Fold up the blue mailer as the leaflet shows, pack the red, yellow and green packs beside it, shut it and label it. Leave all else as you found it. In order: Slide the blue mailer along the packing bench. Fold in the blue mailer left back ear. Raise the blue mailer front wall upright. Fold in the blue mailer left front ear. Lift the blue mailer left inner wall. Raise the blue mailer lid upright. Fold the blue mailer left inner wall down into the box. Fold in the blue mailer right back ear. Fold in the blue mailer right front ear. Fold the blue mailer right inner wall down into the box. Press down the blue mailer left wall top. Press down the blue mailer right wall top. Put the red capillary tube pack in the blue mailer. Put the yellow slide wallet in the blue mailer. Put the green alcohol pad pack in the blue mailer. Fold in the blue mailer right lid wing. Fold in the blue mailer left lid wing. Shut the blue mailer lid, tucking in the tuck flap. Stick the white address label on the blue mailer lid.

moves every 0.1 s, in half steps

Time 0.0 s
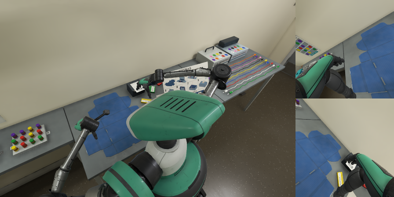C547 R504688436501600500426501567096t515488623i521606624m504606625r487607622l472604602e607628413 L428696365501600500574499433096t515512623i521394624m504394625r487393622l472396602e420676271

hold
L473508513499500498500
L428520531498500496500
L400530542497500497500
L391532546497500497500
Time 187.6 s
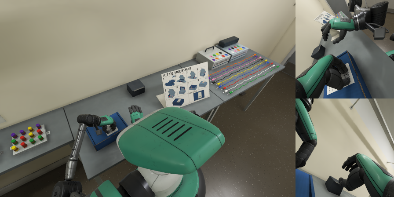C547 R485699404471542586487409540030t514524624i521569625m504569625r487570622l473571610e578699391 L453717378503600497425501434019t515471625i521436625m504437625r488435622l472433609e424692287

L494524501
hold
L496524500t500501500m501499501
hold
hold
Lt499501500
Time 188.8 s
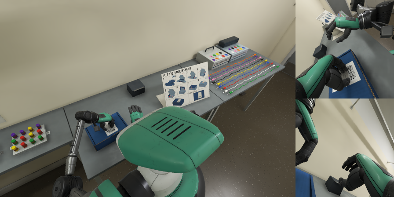C547 R485699404471542586487409540030t514524624i521569625m504569625r487570622l473571610e578699391 L448715384504600496425500434022t514471624i521435625m504434626r488435622l472433609e425689292

L487522515
L496524500
L496524495
L496526495
Lt500501501
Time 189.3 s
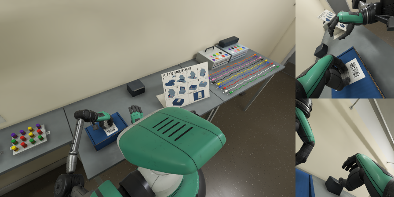C547 R485699404471542586487409540030t514524624i521569625m504569625r487570622l473571610e578699391 L447717386503600498425501434020t515470624i521435625m504435624r488435622l472433609e425689293

hold
L497524497i501501500m501501501
Lt500502501
L497522497m500501502
L497490495t500503501
L495454489t499503501
L482438471t500501500e476476482
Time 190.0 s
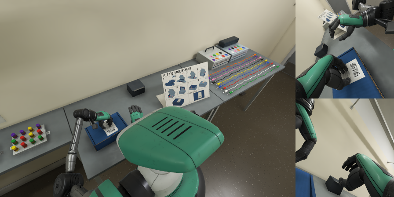C547 R485700404471542586487409540030t514524624i521569625m504569625r487570622l473571610e578700391 L446713385503600497425500434021t515472625i522436625m504436626r488435622l472433609e424688293

L466448445i499499500m500499499r500499499l500499500
L454464429t500506499i499493500m500493499r500494499l500494500
L452476425t500509500i500490500m500490499r500490500l500490500
L450480426t500508500
L449480424
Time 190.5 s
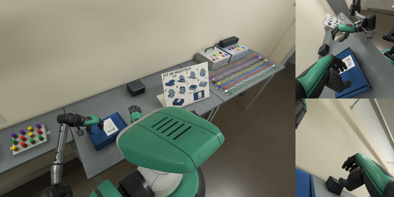C547 R485699404471542586487409540030t514524624i521569625m504569625r487570622l473571610e578699391 L434703367503600497425501434037t515479625i521427625m504427625r488426622l472424609e417685279

L449478424498500501500
L453480427
L469488453
L490496483
hold
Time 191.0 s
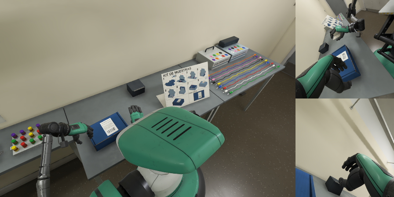C547 R485699404471542586487409540030t514524624i521569625m504569625r487570622l473571610e578699391 L425699353503600497425500434040t515481625i521426625m504426625r488425622l472423609e414684266

hold
hold
hold
R501498497
R503498497
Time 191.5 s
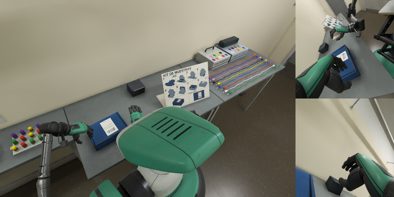C547 R485699404471542586487409540030t514524624i521569625m504569625r487570622l473571610e578699391 L425699353503600496425500434040t515481625i521426625m504426625r488425622l472423609e414684267

hold
hold
R499500498
hold
hold
hold
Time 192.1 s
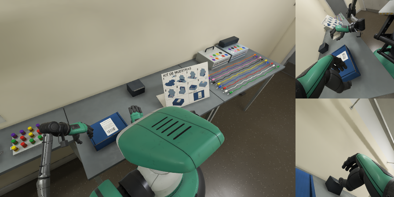C547 R485699404471542586487409540030t514524624i521569625m504569625r487570622l473571610e578700391 L425699353503600496425500434040t515481625i521426625m504426625r488425622l472423609e414684267

hold
hold
hold
hold
hold
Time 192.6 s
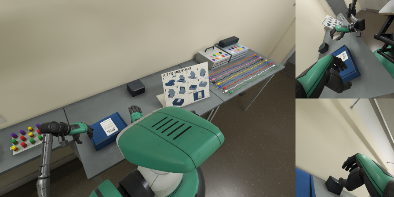C547 R485699404471542586487409540030t514524624i521569625m504569625r487570622l473571610e578700391 L425699353503600496425500434040t515481625i521426625m504426625r488425622l472423609e414684267

done
